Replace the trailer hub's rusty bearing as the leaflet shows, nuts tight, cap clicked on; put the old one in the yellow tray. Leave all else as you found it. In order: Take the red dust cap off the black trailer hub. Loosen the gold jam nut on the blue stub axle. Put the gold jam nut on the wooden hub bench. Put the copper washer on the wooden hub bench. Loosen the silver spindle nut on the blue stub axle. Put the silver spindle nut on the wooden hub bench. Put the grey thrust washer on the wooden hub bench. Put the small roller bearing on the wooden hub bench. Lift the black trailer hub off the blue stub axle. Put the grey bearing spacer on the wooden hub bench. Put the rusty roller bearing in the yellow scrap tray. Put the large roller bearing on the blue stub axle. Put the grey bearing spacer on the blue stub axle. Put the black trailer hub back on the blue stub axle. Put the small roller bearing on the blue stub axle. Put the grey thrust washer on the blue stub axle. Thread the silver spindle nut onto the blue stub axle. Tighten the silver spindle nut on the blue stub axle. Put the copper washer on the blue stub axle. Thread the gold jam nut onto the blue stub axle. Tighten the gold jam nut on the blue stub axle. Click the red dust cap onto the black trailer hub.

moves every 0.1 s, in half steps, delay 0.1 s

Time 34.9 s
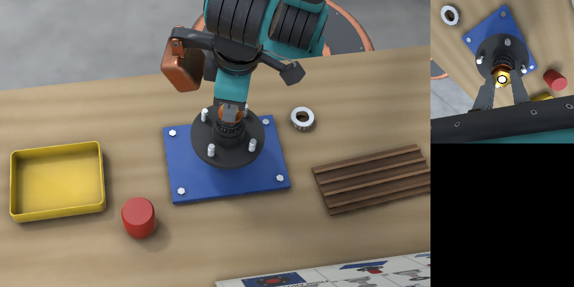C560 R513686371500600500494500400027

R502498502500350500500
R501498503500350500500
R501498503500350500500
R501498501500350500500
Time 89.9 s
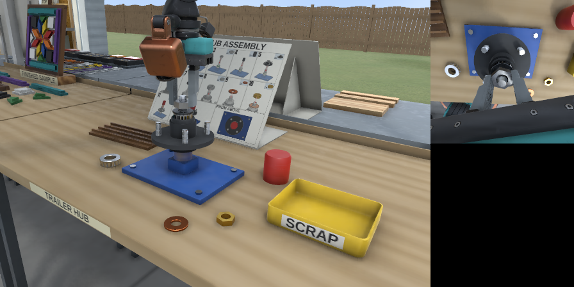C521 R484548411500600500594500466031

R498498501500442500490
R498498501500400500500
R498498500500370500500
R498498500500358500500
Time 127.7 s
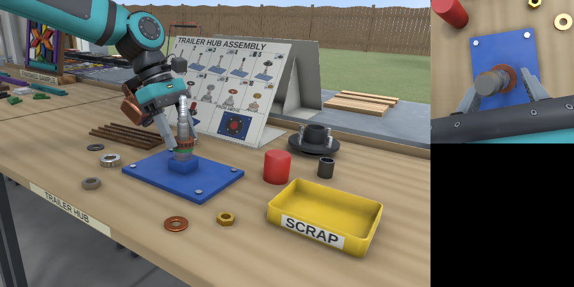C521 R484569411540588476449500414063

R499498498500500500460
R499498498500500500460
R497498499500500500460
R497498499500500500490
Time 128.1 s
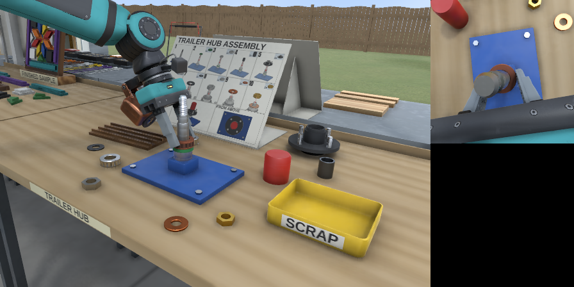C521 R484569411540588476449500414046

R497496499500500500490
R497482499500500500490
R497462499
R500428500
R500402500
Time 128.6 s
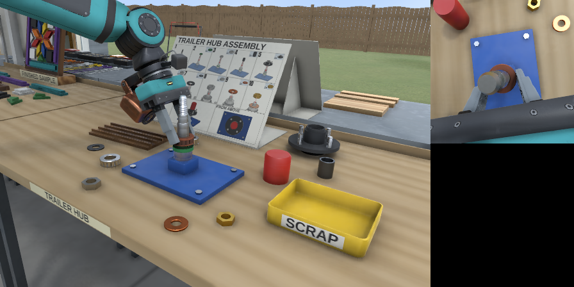C521 R484566411540588476449500414046

R499384498
R499376498
R497376499
R501382497
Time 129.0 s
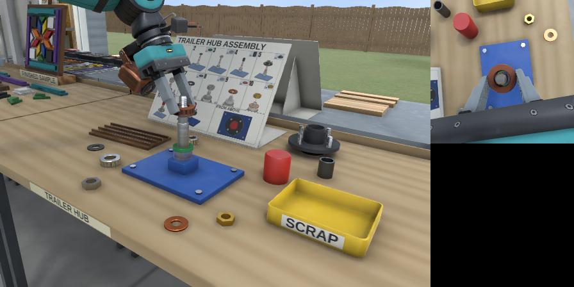C521 R484549411540588476449500414046

R513400490
R531418477500502500500
R563442458
R591462439499504498500
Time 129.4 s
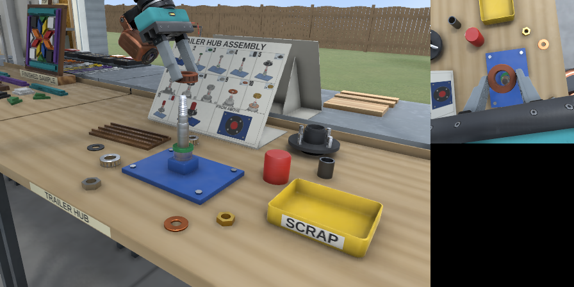C521 R487533409540589476448500414046

R611486424499504498500
R619504418499504498500
R620522417499504498500
R619536419499504498500
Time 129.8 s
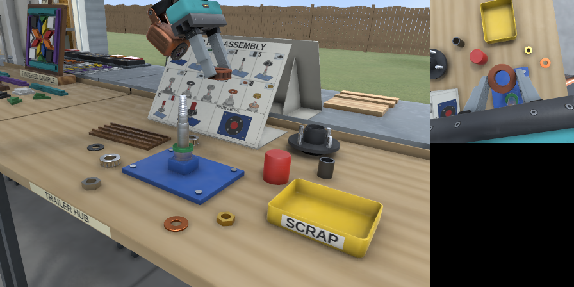C521 R504531398539589475447500415046

R615550420499504498500
R613562423499506498500
R604576428
R596588435499504498500
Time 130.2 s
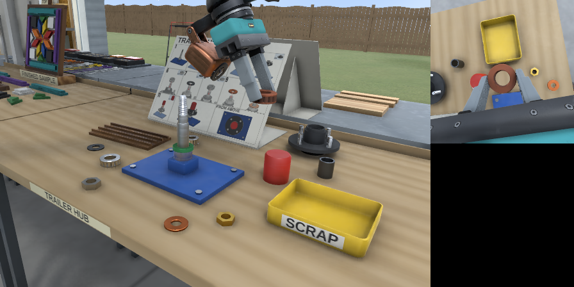C521 R523539385538589474445500417046

R584604442499504498500
R570614450
R552620462501504497500
R535612476
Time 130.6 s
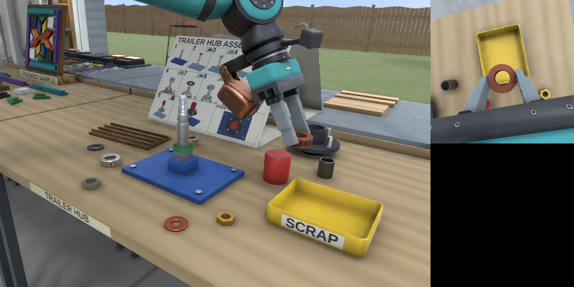C521 R537556376538589473443500418046

R517592486500504500500
R505564494
R499536498500502500500
hold
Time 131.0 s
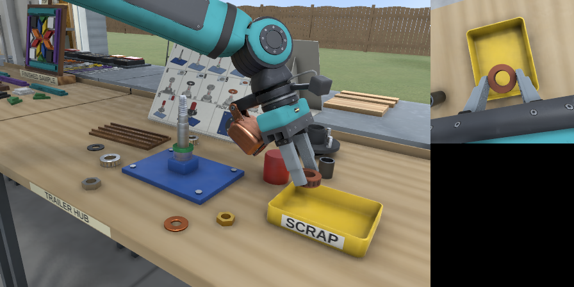C521 R541571373537588472441500419046

hold
hold
hold
R497508500
R499520498
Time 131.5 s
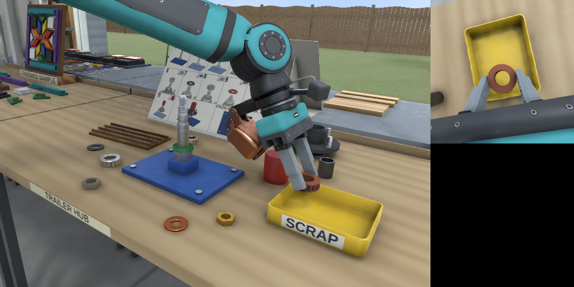C521 R541572373538588473441500419046

R499540498
R500554497
R499556498
R498548497
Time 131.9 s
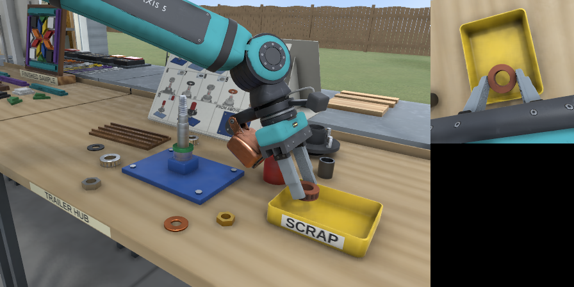C521 R541577373538588472441500419046

R496532498
R497518500500498500500
R497508500
hold
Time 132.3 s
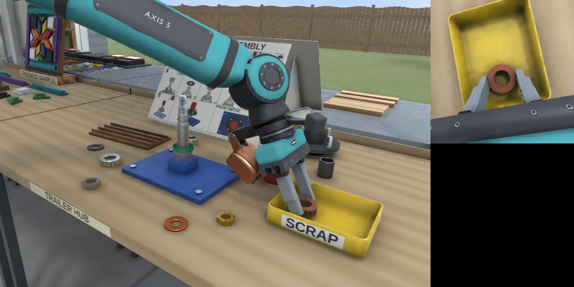C521 R541584373538588472441500419046

hold
hold
R497498500500500500517
hold
hold
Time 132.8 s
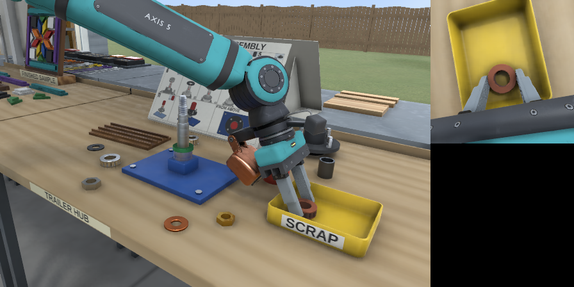C521 R541585373538588473442500419046

hold
R498488501
R498472501
R498442501
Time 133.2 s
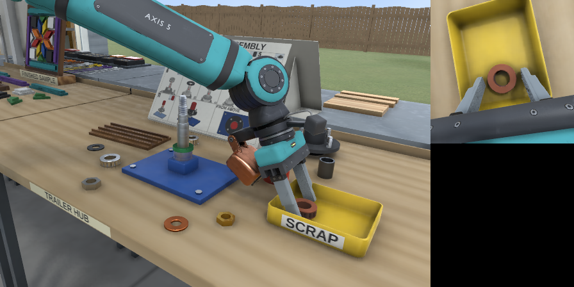C521 R541585373538588473442500419063

R497412500
R488388504
R471374511
R447374526
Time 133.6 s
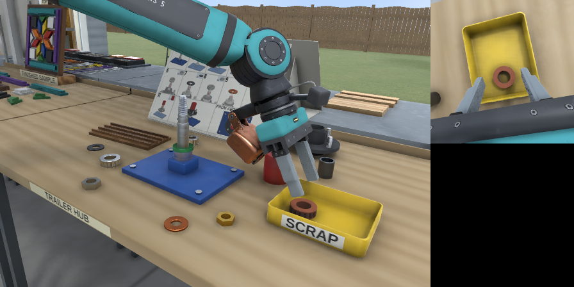C521 R540572373538588473442500419063

R423380537
R405392546
R390406552
R380420556
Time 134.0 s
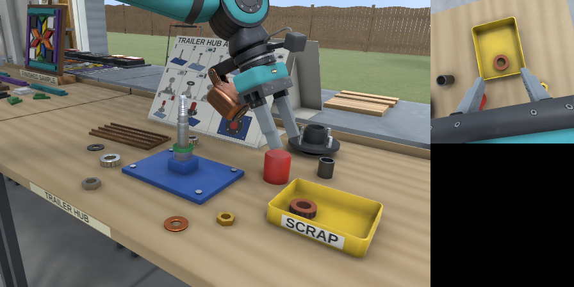C521 R529553379538588473442500419063

R375430559
R372440562
R368450562
R364460565
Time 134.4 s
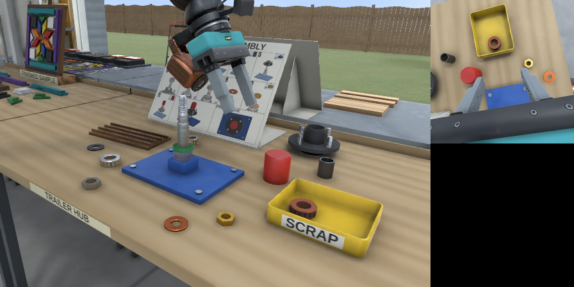C521 R509542389538588472442500419063

R363468566
R361478567
R361486567
R360500565
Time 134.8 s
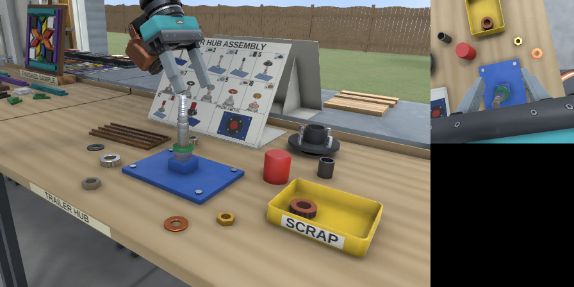C521 R488537399538588472442500419063

R361512567
R364528565
R369544564
R375562559
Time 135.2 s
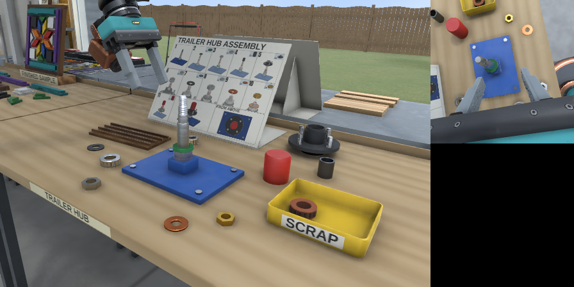C521 R466539410539588472442500419063

R385582555
R399602548
R416620540
R438628530
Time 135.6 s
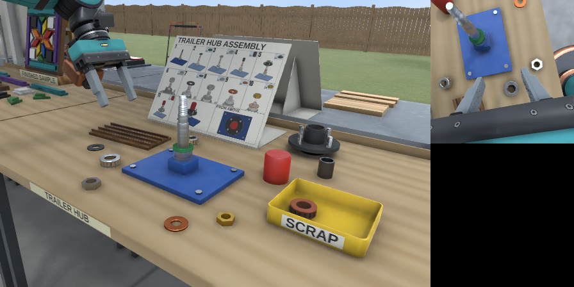C521 R448552418539588472442500419063

R458626520
R474610511
R483584504
R491554501
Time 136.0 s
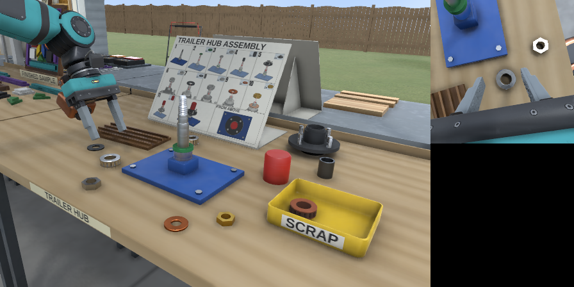C521 R442572422538588472442500419063

R496528501
hold
hold
hold
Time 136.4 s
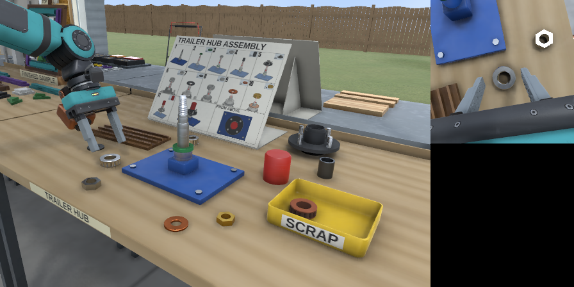C521 R441577422538588472442500419063

R499498498
hold
hold
hold
R500498497
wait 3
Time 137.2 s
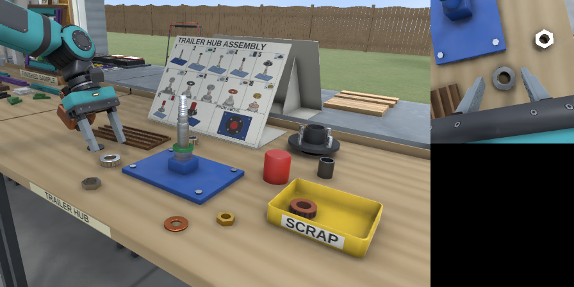C521 R441577422538588473442500419063

hold
R499508498
R499518498
R499536498
R497546500
R497544500
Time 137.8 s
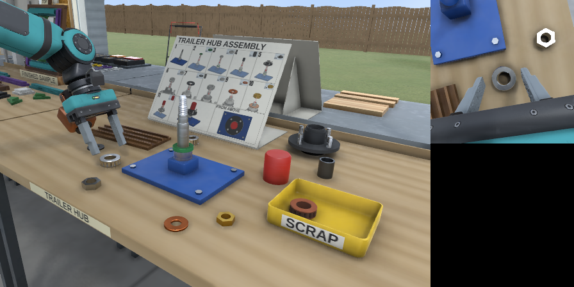C521 R441579422538588473442500419063

R497534500
R499518498
hold
hold
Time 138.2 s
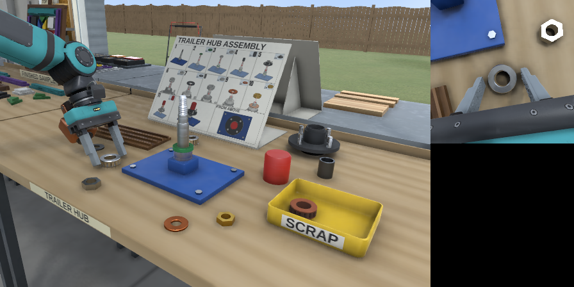C521 R441586422538588472442500419063

hold
R499498498500500500460
R499498498500500500460
R499498498500500500460
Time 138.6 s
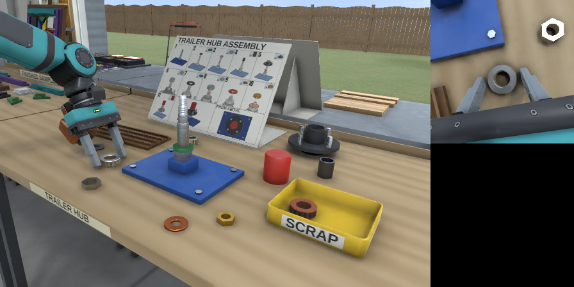C521 R441586422538588472442500419051

R499498498502500499490
R499496498502500499490
R499482498500500500490
R500462500
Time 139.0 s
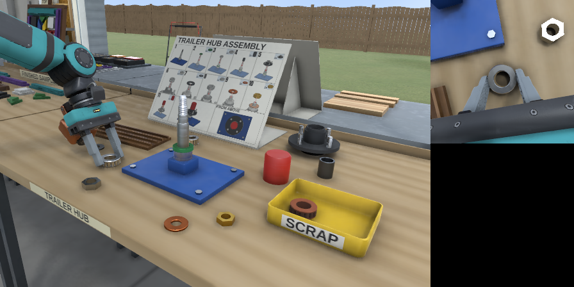C521 R441586422538588473442500419046

R503426498
R508394497
R520370493
R534360488
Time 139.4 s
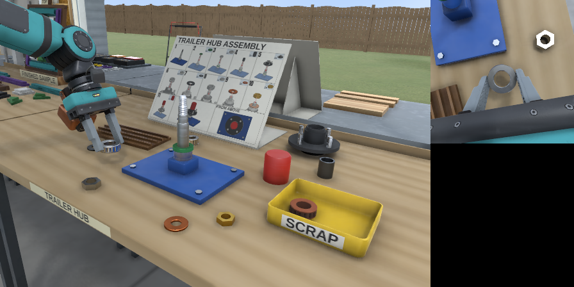C521 R442575422538589473442500419046

R554364483
R573372478
R590386475
R604400470
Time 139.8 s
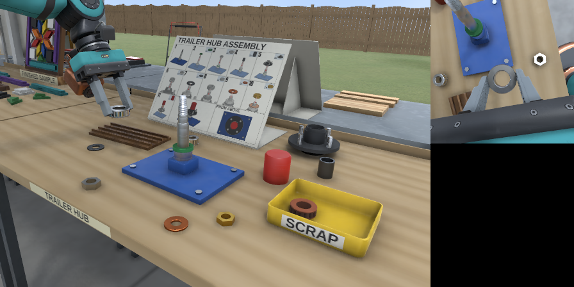C521 R451554420537589473442500419046

R618418465
R627434464
R625452465
R614470468
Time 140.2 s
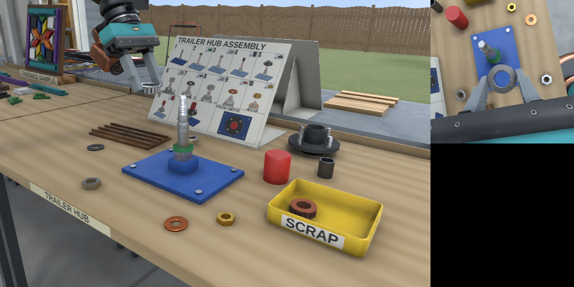C521 R469541415537589473442500419046

R589486473
R560500481
R532504490
R514502495
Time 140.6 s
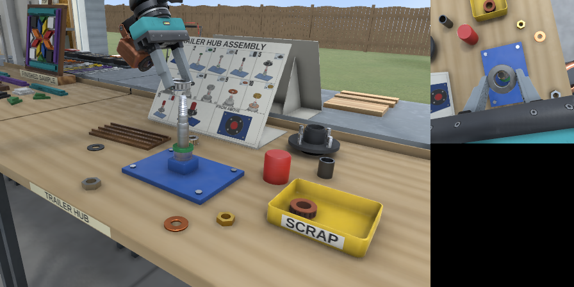C521 R483539411537589473442500419046

hold
hold
hold
R497510500
R497526500
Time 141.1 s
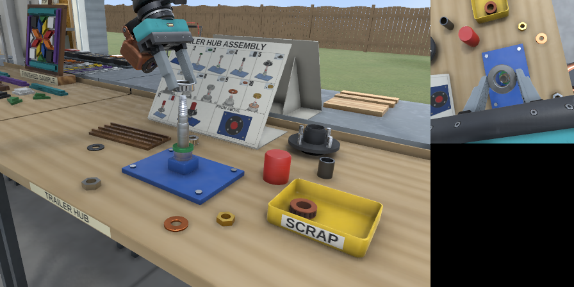C521 R485539410538588473442500419046

R497550500
R497568500
R497580500
R497582500
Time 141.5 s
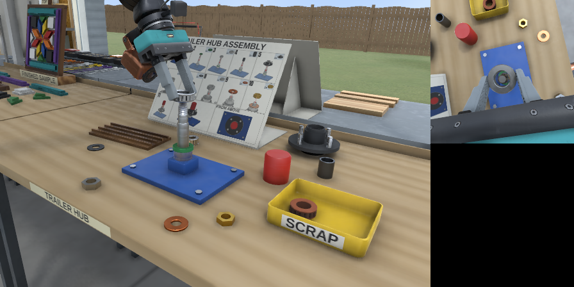C521 R485546410538588472442500419046

R497584500502500499500
R497584500
R497576500
R497566500
